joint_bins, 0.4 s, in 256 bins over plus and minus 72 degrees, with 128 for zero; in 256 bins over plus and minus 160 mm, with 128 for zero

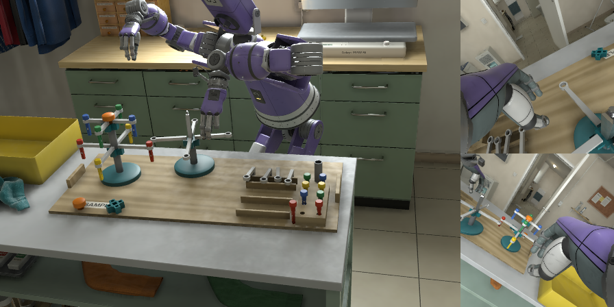R joints 150 111 -78 123 122 -72 -15, 348 -351 304, 31 21 -93, 76 53 37, 22, tips 15 29 124, 24 66 126, 6 65 126, -10 40 66. L joints 153 50 -109 134 71 -93 117, 464 176 184, 10 -7 -99, -82 -57 -5, 40, tips 15 -19 125, 24 -74 126, 7 -74 125, -10 -40 65. Torso joints 382. Base. Camera 1455 1339 934, -60 -64 -48, -70 71 -9

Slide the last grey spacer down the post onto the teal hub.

128 128 128 128 128 128 128 58 128 128 128 128 128 128 128 128 128 128 128 128 122 172 136 127 123 143 64 106 128 128 128 128 128 128 128 128 128 128 128 128 128 128 128 128
